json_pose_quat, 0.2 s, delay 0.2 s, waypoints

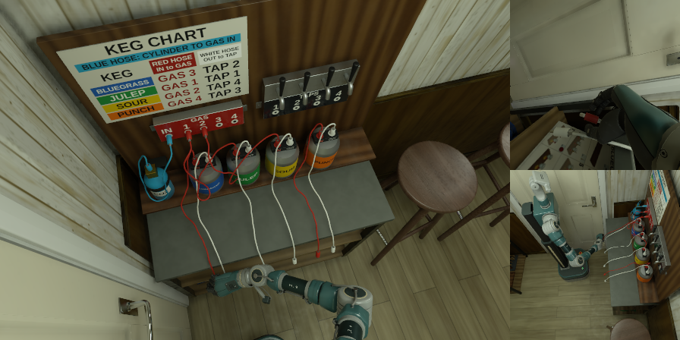R 442 0 695, 51 30 -81, -27 95 18, 27, tips 15 25 124, 24 67 126, 6 67 126, -10 40 66, -21 39 60. Base. Camera 227 -66 2057, 39 -16 -91, -37 -93 0
{"arm": {"position": [0.442, 0.000, 0.695], "rotation": [0.286, -0.105, 0.944, 0.125], "gripper": 0.027, "thumb": [0.015, 0.025, 0.124], "index": [0.024, 0.067, 0.126], "middle": [0.006, 0.067, 0.126], "ring": [-0.010, 0.040, 0.066], "little": [-0.021, 0.039, 0.060]}, "base": [0.000, 0.000, 0.000]}

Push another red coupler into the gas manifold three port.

{"arm": {"position": [0.441, 0.000, 0.694], "rotation": [0.287, -0.104, 0.944, 0.127], "gripper": 0.020, "thumb": [0.015, 0.027, 0.124], "index": [0.024, 0.062, 0.126], "middle": [0.006, 0.061, 0.126], "ring": [-0.010, 0.041, 0.066]}}
